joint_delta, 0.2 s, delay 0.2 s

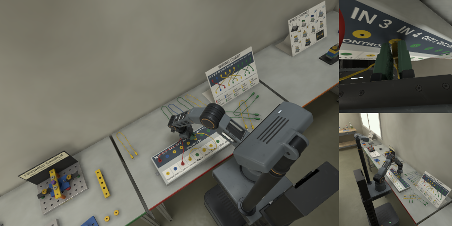R joints -26 51 89 -13 71 166, 450 148 70, -35 -42 -84, 75 -66 1, 12. Torso joints 582. Base. Camera -131 478 1287, 55 -20 -81, -50 -85 -13

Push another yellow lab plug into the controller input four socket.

R501514495499489501488 B500500500
